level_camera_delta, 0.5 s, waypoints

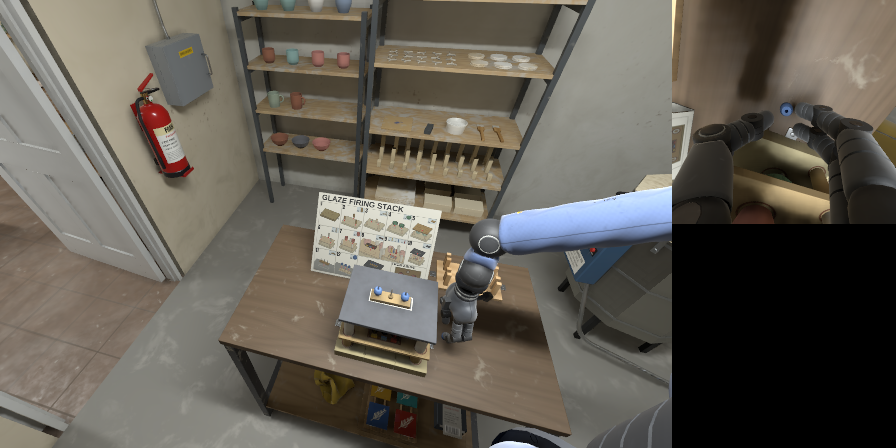R 337 843 445, 1 100 -1, 10 -1 -100, 26, tips 0 -25 177, 15 24 178, -15 23 178. Base. Camera 906, 0 68 73, 100 1 0

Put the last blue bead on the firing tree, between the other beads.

R498541498501500500501i500500500m500500500 B500500500
